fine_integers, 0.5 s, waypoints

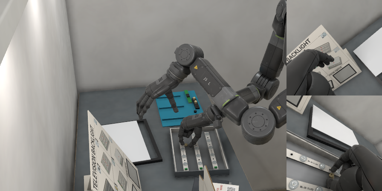R 435 -78 821, 20 -8 -98, 93 -29 21, 6, tips 16 33 124, 15 63 126, 6 44 74, -10 40 66, -21 39 60. L 553 65 1053, 0 0 -100, -100 0 0, 96, tips 15 12 123, 21 -106 124, 4 -106 125, -13 -107 122, -28 -104 102. Base. Camera 685 1439 1827, -5 -89 -46, -99 9 -5
43471,-7826,82128,23763,17511,1616,583,1568,3250,12431,1525,6293,12577,610,4374,7411,-954,3994,6557,-2124,3892,5980,55350,6483,105298,22209,-22204,-32,9600,1509,1196,12310,2109,-10563,12425,397,-10616,12531,-1254,-10692,12153,-2814,-10436,10223,0,0,0

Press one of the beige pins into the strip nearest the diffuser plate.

43439,-7920,81993,24106,17613,2034,0,1504,3949,12436,1685,5143,12539,599,4376,7424,-956,3998,6553,-2112,3903,5991,55341,6451,105307,22209,-22205,-35,9600,1505,1195,12310,2112,-10563,12425,396,-10616,12531,-1257,-10692,12153,-2817,-10434,10224,-2,-3,-2
